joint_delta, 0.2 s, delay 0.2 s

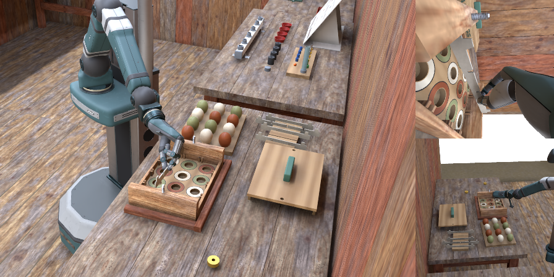R joints -76 31 96 -18 -47, 249 696 80, 58 49 -65, -39 87 31, 0, tips 14 42 124, 18 54 125, 6 45 63. Torso joints 469. Base. Camera 920 1525 858, -59 -60 -54, -73 68 6

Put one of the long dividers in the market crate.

R501510504486500500t503510497i501489496m500500500 B500500500
